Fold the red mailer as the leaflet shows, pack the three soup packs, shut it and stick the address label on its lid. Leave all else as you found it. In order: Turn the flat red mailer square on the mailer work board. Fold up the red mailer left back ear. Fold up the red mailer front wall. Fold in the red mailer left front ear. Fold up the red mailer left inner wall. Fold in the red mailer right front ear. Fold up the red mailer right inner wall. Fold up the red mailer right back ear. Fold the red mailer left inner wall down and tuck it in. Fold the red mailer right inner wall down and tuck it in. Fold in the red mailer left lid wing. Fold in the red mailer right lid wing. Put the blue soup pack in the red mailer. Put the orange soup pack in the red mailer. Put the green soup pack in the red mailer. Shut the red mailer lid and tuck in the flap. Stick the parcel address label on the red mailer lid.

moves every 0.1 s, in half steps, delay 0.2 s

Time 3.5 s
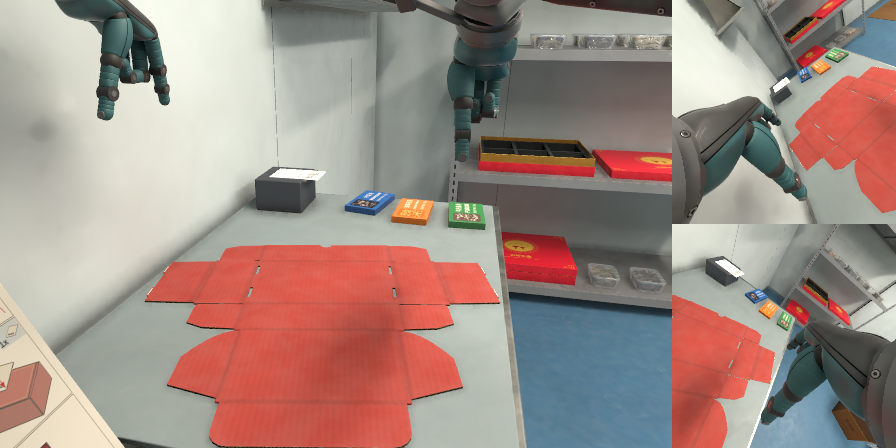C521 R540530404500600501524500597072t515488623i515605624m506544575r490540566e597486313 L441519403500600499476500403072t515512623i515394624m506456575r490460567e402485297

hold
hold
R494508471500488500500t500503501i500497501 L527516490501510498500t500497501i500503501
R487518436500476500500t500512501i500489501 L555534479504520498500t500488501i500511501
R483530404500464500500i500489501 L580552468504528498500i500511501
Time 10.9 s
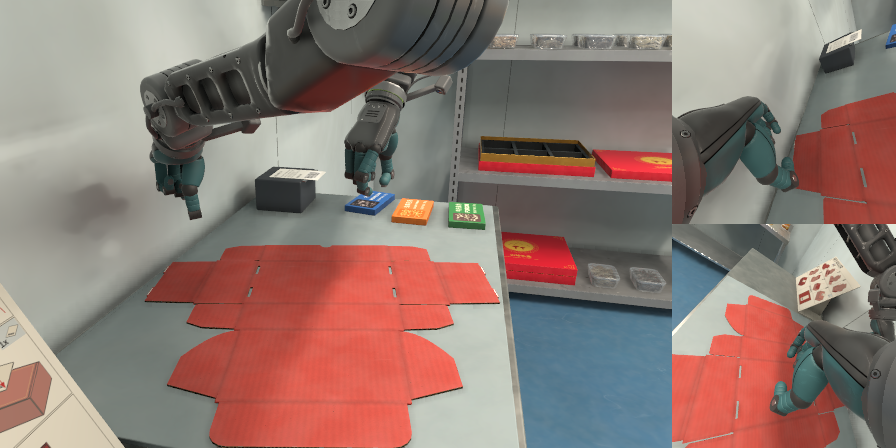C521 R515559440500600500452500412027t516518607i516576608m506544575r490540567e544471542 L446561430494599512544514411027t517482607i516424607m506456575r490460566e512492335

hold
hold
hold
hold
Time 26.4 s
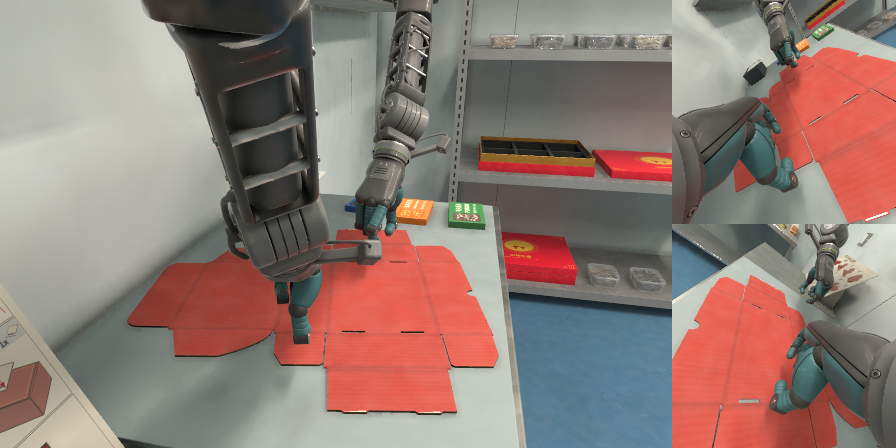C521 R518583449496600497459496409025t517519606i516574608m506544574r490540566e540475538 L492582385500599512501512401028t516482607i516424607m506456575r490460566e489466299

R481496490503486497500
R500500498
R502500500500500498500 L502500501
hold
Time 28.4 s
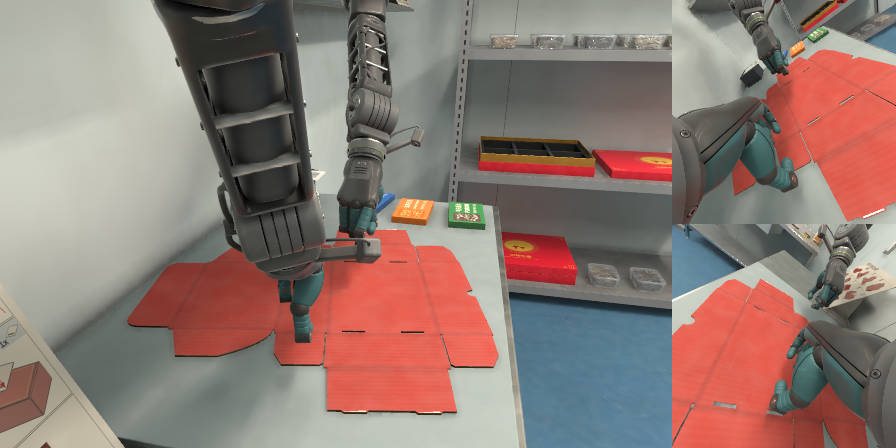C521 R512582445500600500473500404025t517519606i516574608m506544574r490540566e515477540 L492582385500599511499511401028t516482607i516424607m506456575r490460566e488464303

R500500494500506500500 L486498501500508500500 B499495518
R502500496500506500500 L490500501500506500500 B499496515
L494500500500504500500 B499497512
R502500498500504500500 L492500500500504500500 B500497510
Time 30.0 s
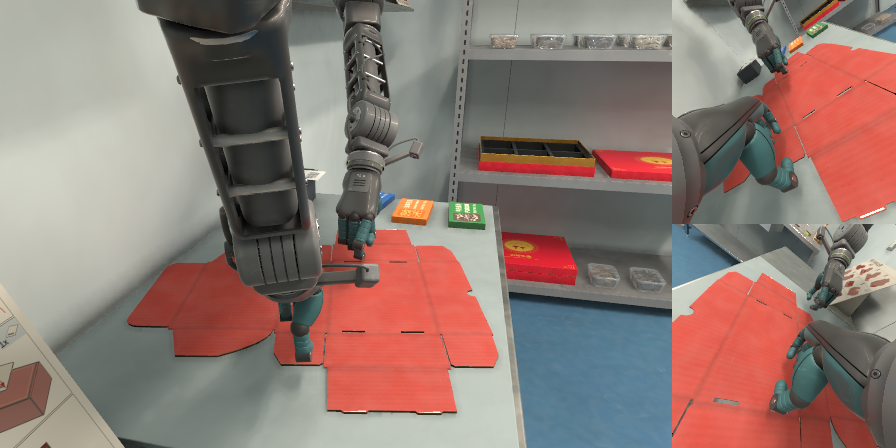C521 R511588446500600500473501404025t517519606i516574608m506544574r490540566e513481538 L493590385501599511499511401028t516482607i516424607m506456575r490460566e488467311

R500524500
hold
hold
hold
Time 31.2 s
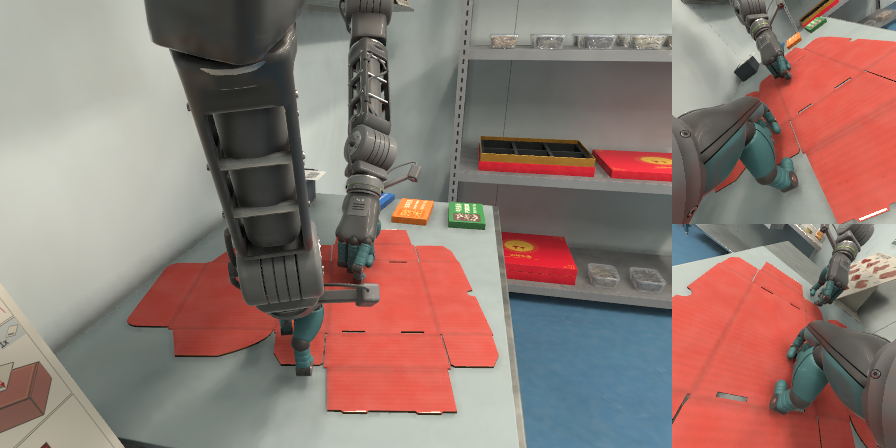C521 R511597445501600500473500404024t517520606i517573606m506544574r490540566e516485533 L493594385500599511499511401028t516482607i516424607m506456575r490460566e489469313

R500526502t500499501i499502503
hold
Ri499502504
L500500496
R500528502t500499502 L500504496
R500530502i499503505 L502506496
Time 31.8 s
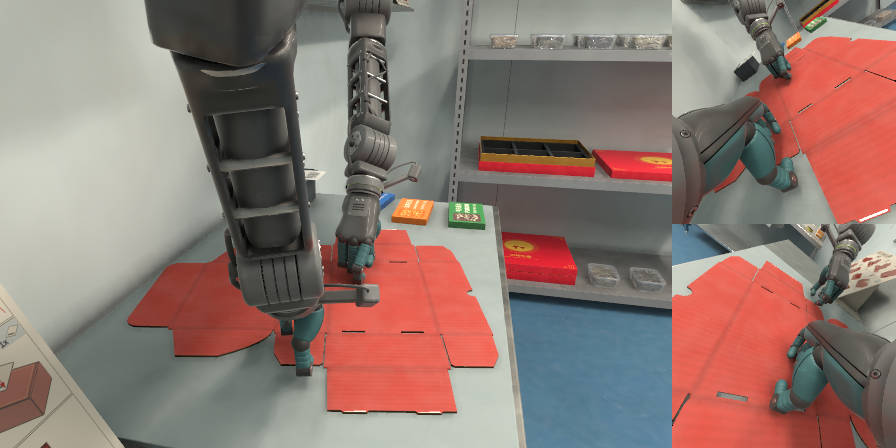C521 R511597446501600501473501404024t516520606i517574606m506544574r490540566e516485533 L493594386500599511499511401028t516482607i516424607m506456575r490460566e489470313

Rt500499502 L502508496
R500528502i499504505 L502508496
R500528502500498502500 L502508496
Ri499505505 L500510494
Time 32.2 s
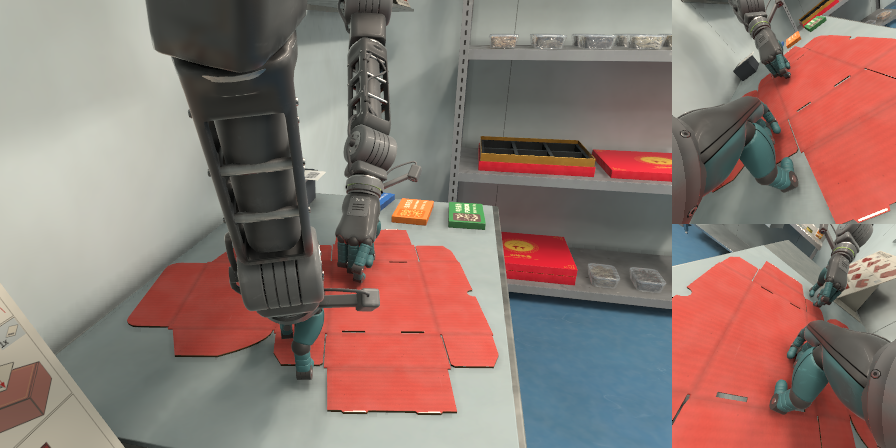C521 R511597445501600500473500404024t516520606i517573606m506544574r490540566e516485533 L493595385500599512499512401028t516482607i516424607m506456575r490460566e489471314

L500510494
Ri498505506 L502508496
Rt499499502i498506506 L502500496
Lt501502500
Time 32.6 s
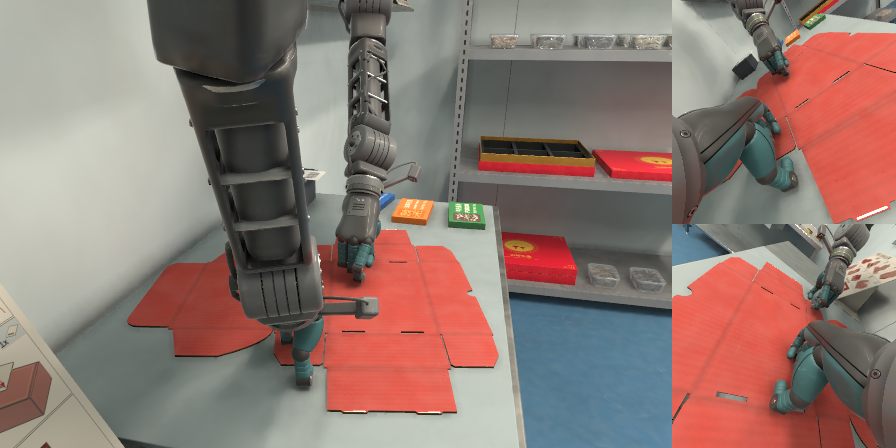C521 R511597445501600500473500404024t517519606i517573606m506544574r490540566e516485533 L493597385500599511499511401027t516482606i516424607m506456575r490460566e489472316

Ri498507506
hold
Ri498508506
hold
Ri498509506 L502500500
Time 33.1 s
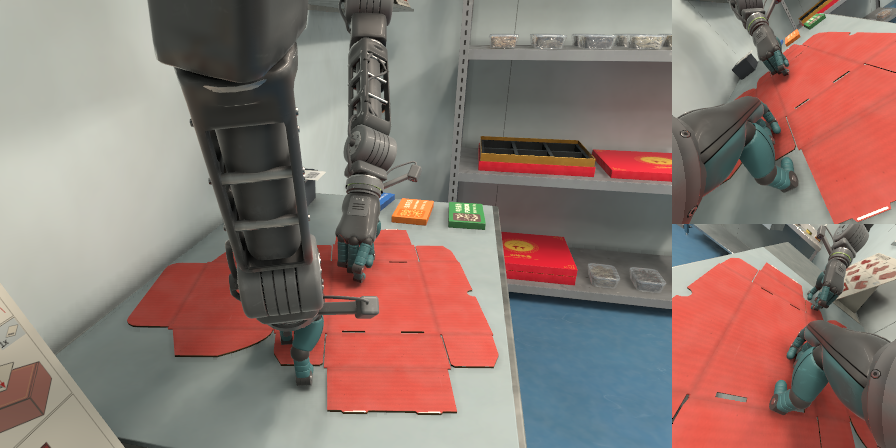C521 R511597445500600499473499404024t517519606i517573607m506544574r490540566e516485533 L492597385500599511499511401028t516482606i516424607m506456575r490460566e489472316

L500500508
Ri498510506 L500500516500502498500
L500500520t500501500
Rt499499502i498511506 L500500514
L502500506
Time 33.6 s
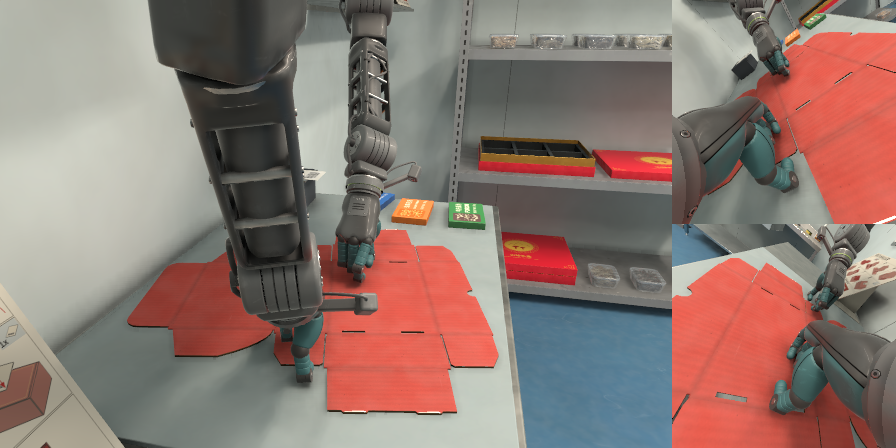C521 R511597445500600499473499404024t517519606i517573607m506544574r490540566e517485533 L492597387500599511499511401028t516483606i516424607m506456575r490460566e488472317

Rt500499502
Ri498512506 L502502504
Lt500498499
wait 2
Ri498513506 L502494504t500498499
Rt501499503 L502488502
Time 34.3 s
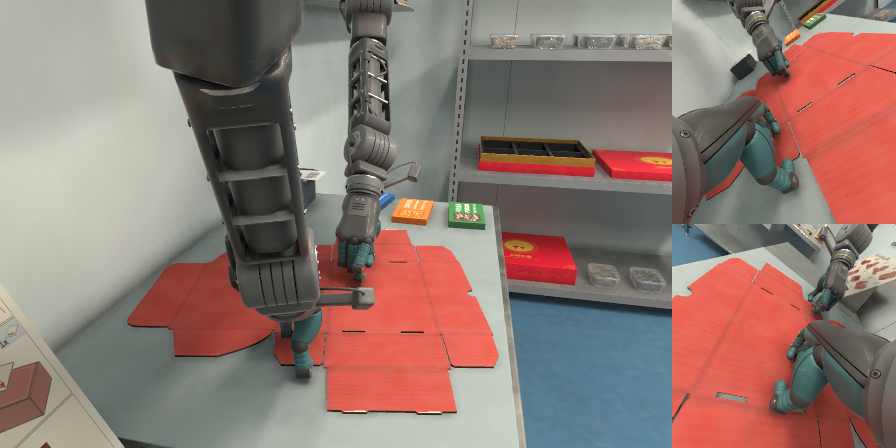C521 R511597445500600499473499404024t517519606i517573607m506544574r490540566e517485533 L492597389501599510498510401029t517484607i516424607m506456575r490460566e488473317

L502490494t499497499
Ri498513506 L502498488
Ri498514506 L502506490
L502510494
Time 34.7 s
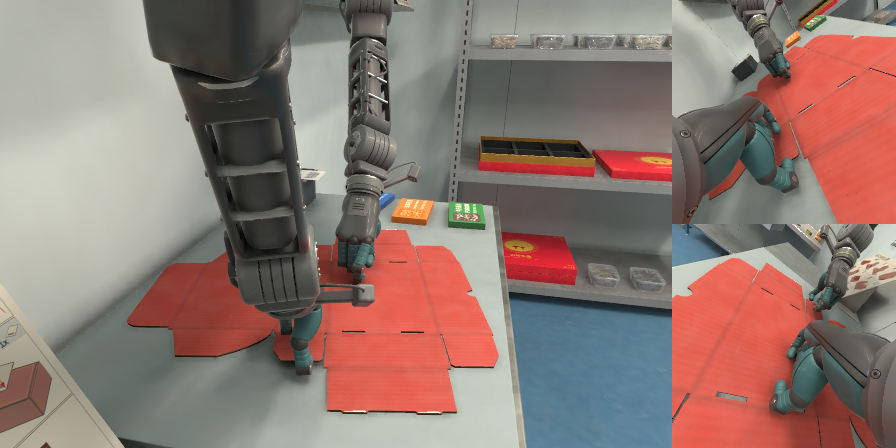C521 R511597445500600499473499404024t517519606i517573607m506544574r490540566e517485533 L492596388501599511498511401028t516482607i516424607m506456575r490460566e488472316

L502506500t500501500
L500502504
Rt502499503 L500500504
L502500504
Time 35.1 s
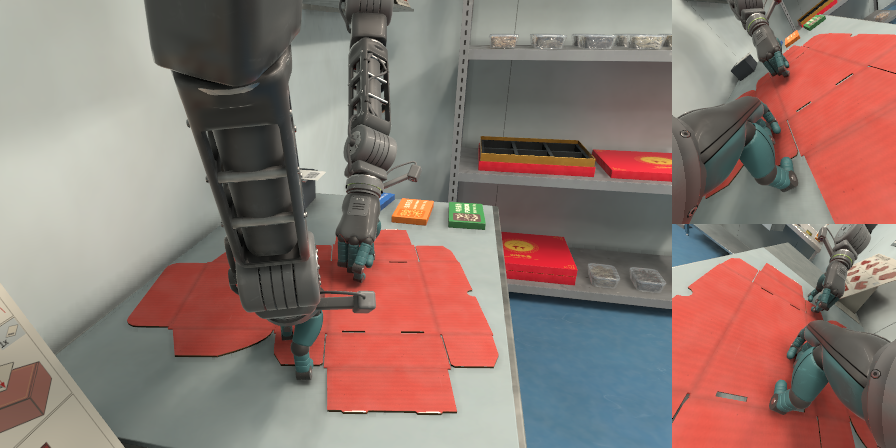C521 R511597445500600499473499404024t517519606i517573607m506544574r490540566e516485533 L492597388501599511498511401027t516482606i516424607m506456575r490460566e488472317

Ri498515506 L502498502
L502494502
L500488502
L500484504
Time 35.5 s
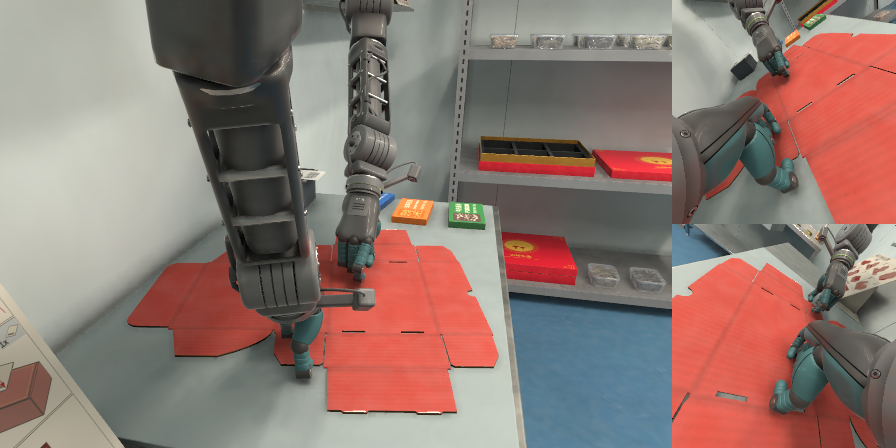C521 R511597445500600499473499404024t517519606i517573607m506544574r490540566e516485533 L492597389501599511498511401029t516483607i516424607m506456575r490460566e488472317

L502478506
L502472510t500498499
Ri497516505 L500466516
L500460526
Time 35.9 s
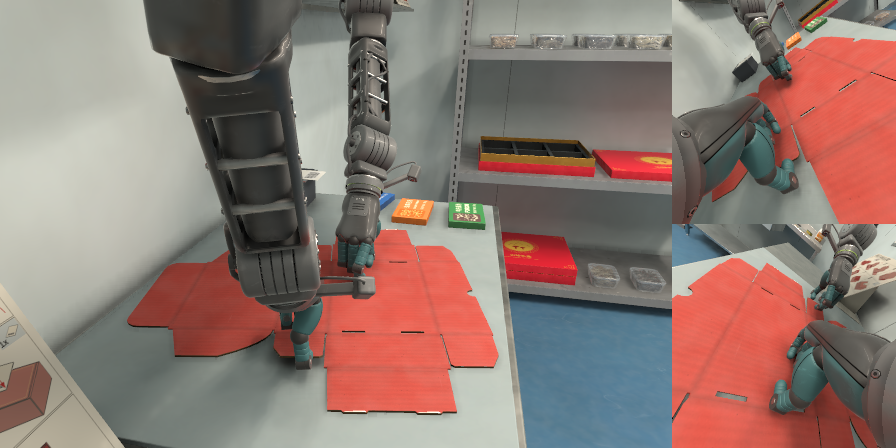C521 R511597445500600499473499404024t517519606i517573607m506544574r490540566e516485533 L492593389501599511498511401029t516484607i516424607m506456575r490460566e488471315

L502458538
L502462548t500497498
Rt502498504 L502472560502500500500t500496498
Ri497517506 L503484570
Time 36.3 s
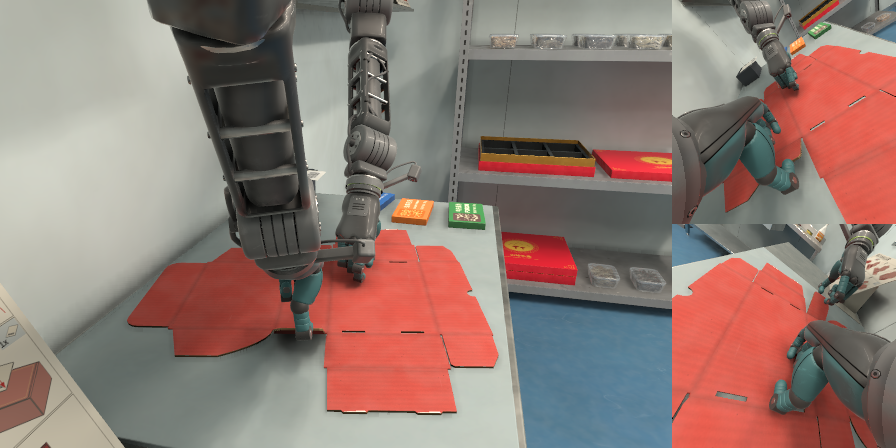C521 R511597445500600499473500404024t517519606i517573607m506544574r490540566e516485533 L492585393501600510498510401030t516485607i516424607m506456575r490460566e489467311

L503500576t499496498
R500528504t503499503 L503520570t499499500
L502534552t499503501
R500528502 L502538542t500506502
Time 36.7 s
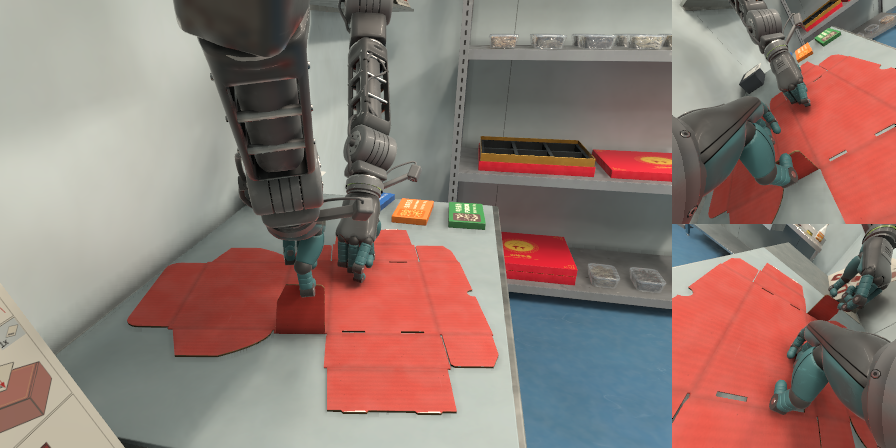C521 R511597445500600499474499404024t517520606i516575607m506544574r490540566e516485533 L493580408501599511498511401021t517476604i516424607m506456575r490460566e491470313

L502532540t500503501
Rt503497504 L500536530t500503501
Ri498515506 L500536520
L500532512
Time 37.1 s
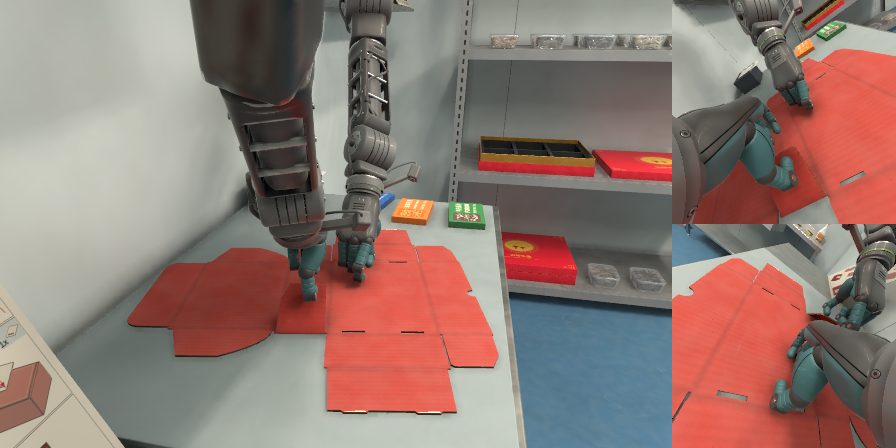C521 R511597446500600499474499404024t517520606i516575607m506544574r490540566e516485533 L493588417501599511498511401027t516482606i516424607m506456575r490460566e491479323

L500518502t500501500
Ri498514506 L502502496
L502480484
R500530502t504496504 L502460472
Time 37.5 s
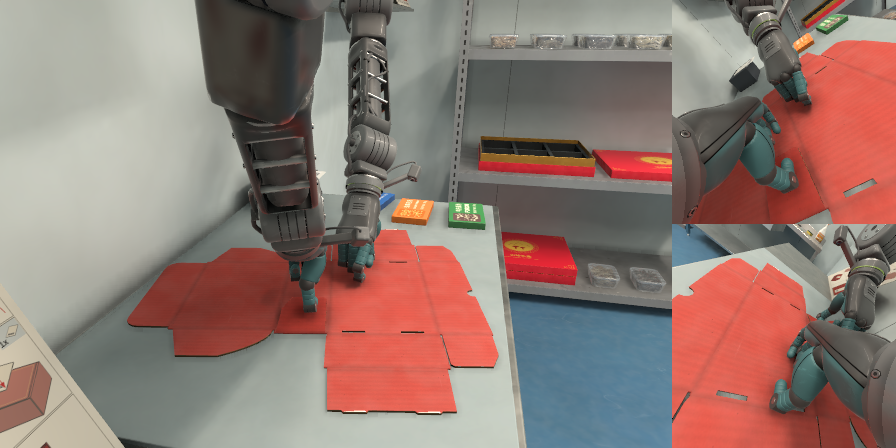C521 R511597446500600499474499404024t517520606i517575607m506544574r490540566e516485533 L493593420501599511498511401029t516483607i516424607m506456575r490460566e490482329

L500454458
L500456450502500500500
L500458442510500500500t500499500
Ri497514506 L502456440522498500500
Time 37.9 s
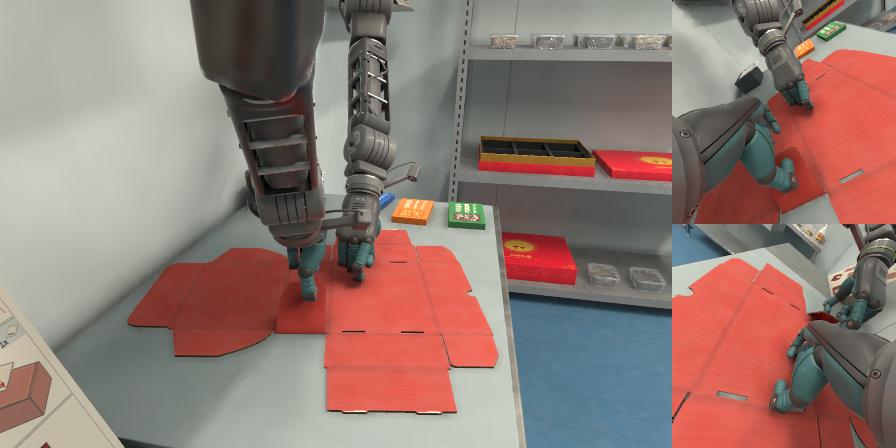C521 R511597445500600499474499404024t517520606i517575607m506544574r490540566e516485533 L493585415500599511498511401029t516484607i516424607m506456575r490460566e491478322

L513456436530494500500
L531458436536488502500e528460450
L558476454534478502500e566488461
L578494475530466504500e598514479
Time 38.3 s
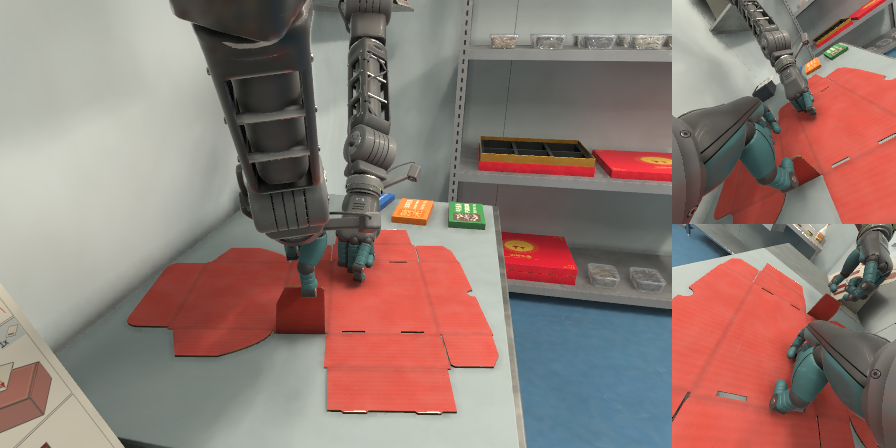C521 R511597445500600499474499403025t517519606i516574607m506544574r490540566e516485533 L494575403499596528501528404028t516483607i516424607m506456575r490460566e491468310

L592504487526460504500e606526497
L592510497516454504500e608532511
L594516509508450504500e610538527
L602522521504444502500e616544547
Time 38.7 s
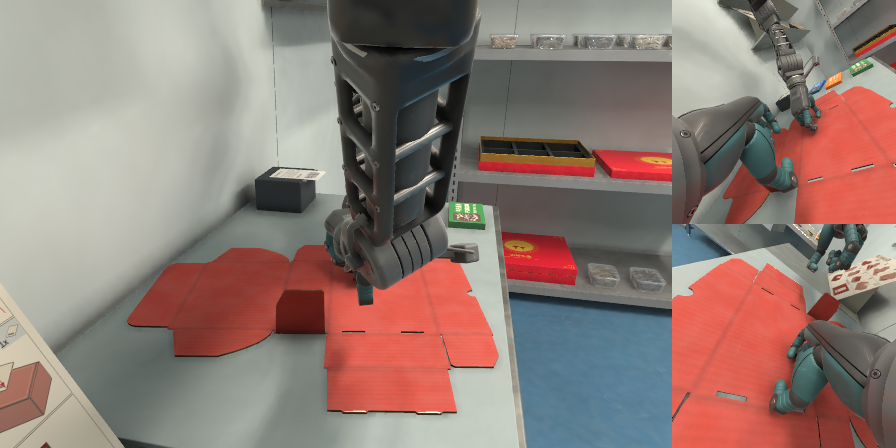C521 R511597445500600499474499403025t517519606i516574607m506544574r490540566e516485533 L510573399488588546524548415028t516483607i516424607m506456575r490460566e509468305

L612526527500436500500e625546571
L612532537494432494500e627544591
L600540545486432482500e619536603
L582548551478436470500
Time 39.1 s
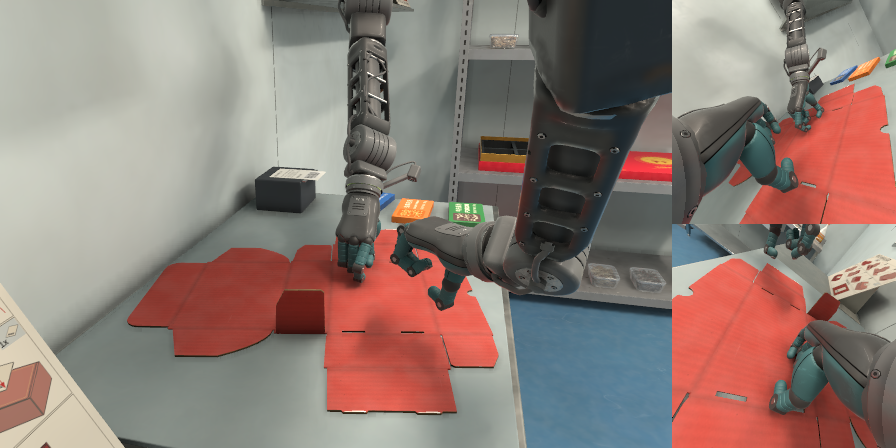C521 R511597445500600499474499403025t517519606i516574607m506544574r490540566e516485533 L531578404469587538557549434028t516483607i516424607m506456575r490460566e533477314

L568554557476440460500
L552552552478450460500
L534546538484464468500
L520538518490478480500
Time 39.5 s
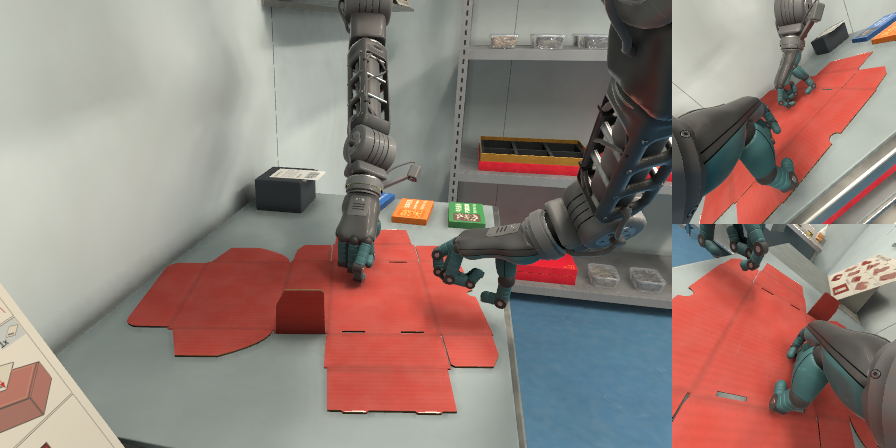C521 R511597445500600499474499403025t517519606i516574607m506544574r490540566e516485533 L548589414479597511590524463028t516483607i516424607m506456575r490460566e556483337

Rt503496504 L510530506
L502520498
hold
hold
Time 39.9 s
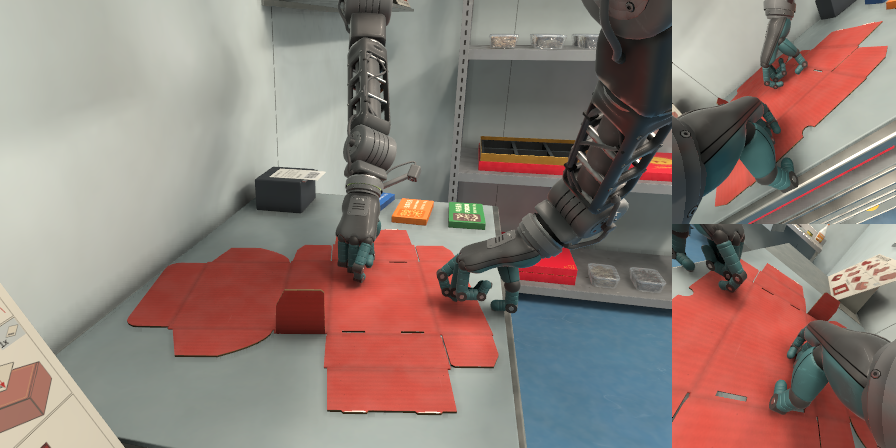C521 R511597445500600499474499403025t517519606i516574607m506544574r490540566e516485533 L552597418489599503596511475028t516483607i516424607m506456575r490460566e561485351

L490500492
L480498492
L476498492
L478500496
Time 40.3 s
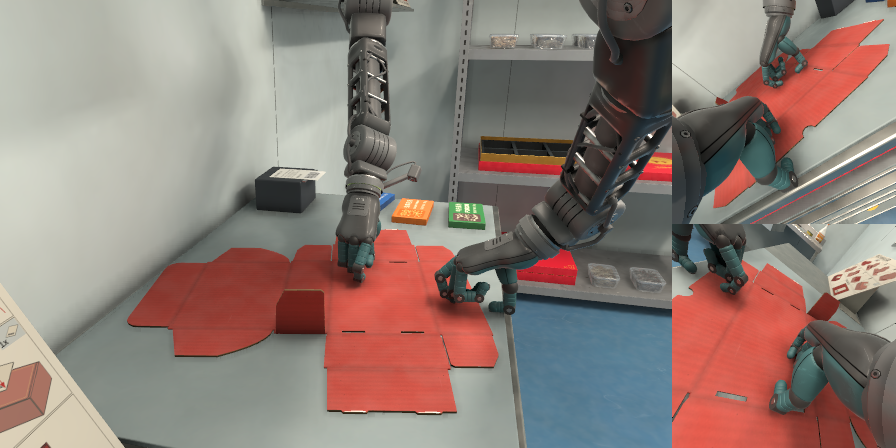C521 R511597445500600499474499403025t517519606i516574607m506544574r490540566e516485533 L551597418490599503596510475028t516482607i516424607m506456575r490460566e561485351

L488500496
hold
hold
L492494498t499498499
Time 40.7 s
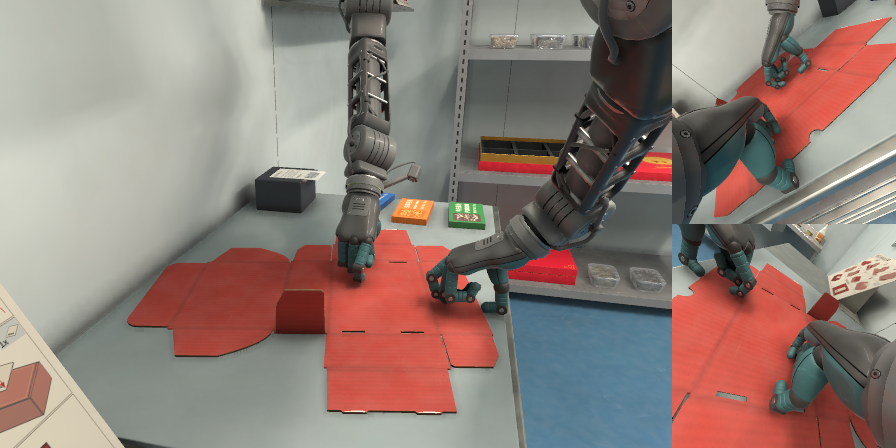C521 R511597445500600499474499404025t517519606i516574607m506544574r490540566e516485533 L548596417490599503596510474029t517484607i516424607m506456575r490460566e560485349

L492488498
L500490498t499497498
L508498498e496502502
L510506498t499497498
Ri497515505 L506510496t500500499
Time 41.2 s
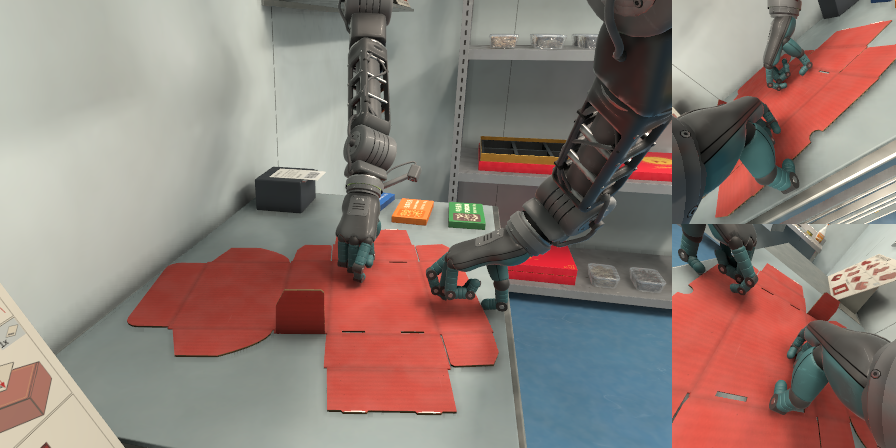C521 R511597445500600499474499404025t517519606i516574607m506544574r490540566e516485533 L548595417490599503596511474029t517484607i516424607m506456575r490460566e561484348

L500508494t500501500
L492502496
L492500496
L494500496t500501500
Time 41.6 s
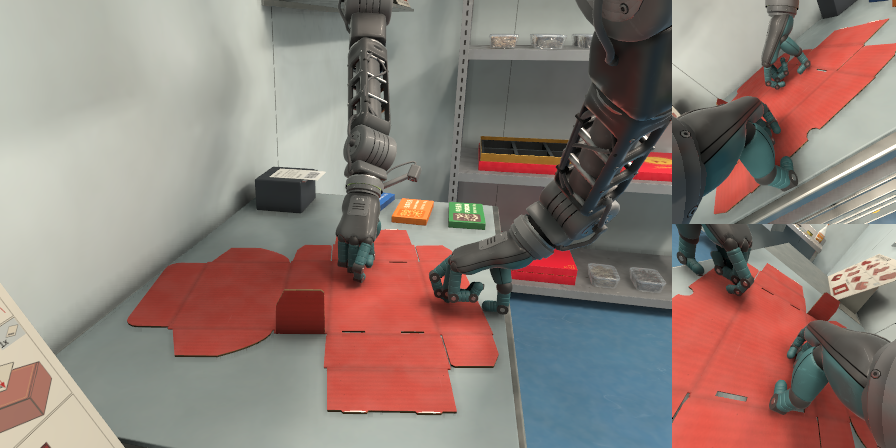C521 R511597445500600499474499404025t517519606i516574607m506544574r490540566e516485533 L549596418489599503596511474027t516481606i516424607m506456575r490460566e559485350

L494498496
L494494496
L496488496
Rt503495504 L496484496t499498499
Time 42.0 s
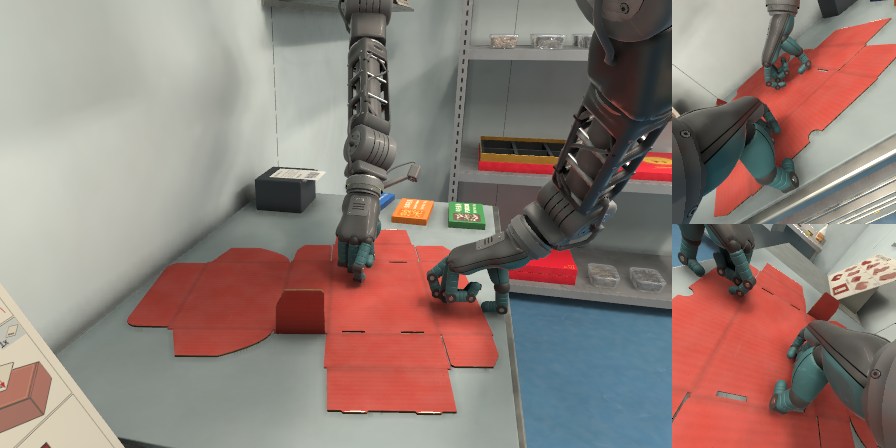C521 R511597445500600499474499404025t517519606i516574607m506544574r490540566e516485533 L548596418490599503596511474029t517484607i516424607m506456575r490460566e559485349

L492480496
L490474496
L488466498
L482462496
